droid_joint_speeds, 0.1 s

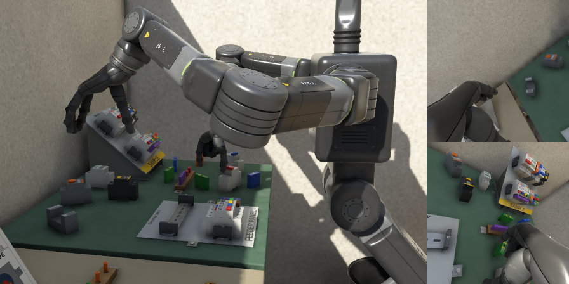R joints 101 19 -111 129 62 -100 142, 356 -72 102, 0 1 -100, 86 -50 0, 48, tips 15 4 124, 15 90 126, 6 43 74, -10 41 66, -22 39 59. L joints 93 59 -69 103 70 -84 41, 524 296 284, 0 0 -100, -100 0 0, 96, tips 15 12 123, 21 -106 124, 4 -106 125, -13 -107 122, -28 -104 102. Torso joints 296. Base. Camera 160 1099 458, 16 -96 -23, -99 -16 1

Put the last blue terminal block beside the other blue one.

[0.07, 0.59, -0.16, -0.37, 0.03, 0.16, -0.14, 0.50, 0.000, 0.000, 0.000, 0.000, 0.000, 0.000, 0.000, 0.000, 0.000, 0.000, 0.000, 0.000, 0.000, 0.000, 0.000, -0.04, 0.01, -0.01, 0.01, -0.02, 0.04, 0.00, 0.00, 0.000, 0.000, 0.000, 0.000, 0.000, 0.000, 0.000, 0.000, 0.000, 0.000, 0.000, 0.000, 0.000, 0.000, 0.000, 0.014, 0.000, 0.000, 0.00]
